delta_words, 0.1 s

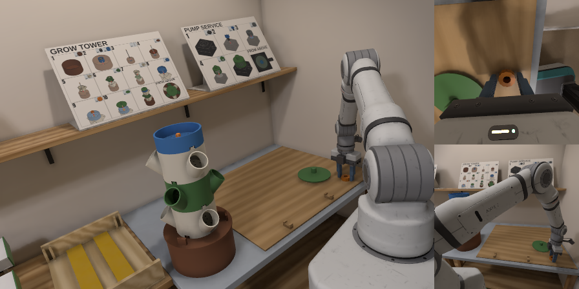R 455 674 1150, 0 100 0, 62 0 -79, 45. Camera 698, -6 36 93, 99 16 0

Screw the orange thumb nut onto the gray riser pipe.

R right 0 close 40
